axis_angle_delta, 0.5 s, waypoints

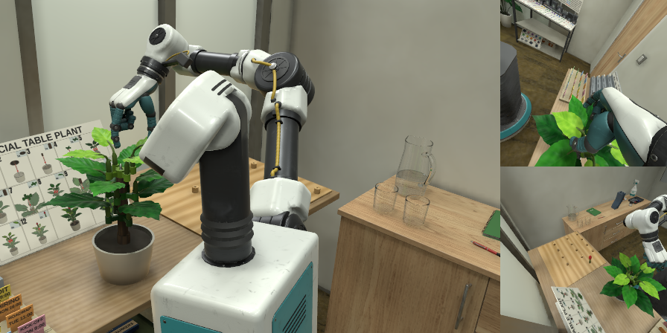R 447 -374 388, -12 9 -99, 45 89 2, 43, tips 15 7 124, 15 87 126, 6 44 74, -10 40 66, -21 39 59. Base. Camera -237 531 823, 37 -84 -40, -90 -43 6

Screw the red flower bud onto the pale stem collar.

position: 0.8 -8.1 5.1; rotation: -0.08 -0.06 -1.00 30.1; gripper: 2.1; thumb: 0.0 1.3 0.0; index: 0.0 -1.5 -0.1; middle: 0.0 0.0 -0.1; ring: -0.1 0.0 -0.1; little: 0.0 0.1 -0.1
base: 0.0 0.0 0.0
